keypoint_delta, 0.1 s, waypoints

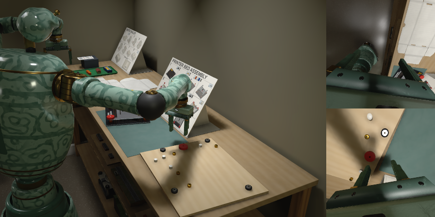R 70 640 1196, 0 100 1, -87 -1 50, 59. L -562 481 1671, 0 100 0, 94 0 34, 110. Base. Camera 720, 0 41 91, 100 -1 0

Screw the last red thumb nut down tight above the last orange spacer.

R509509486506500511496500488 L501500500498501500497500501 B500500500
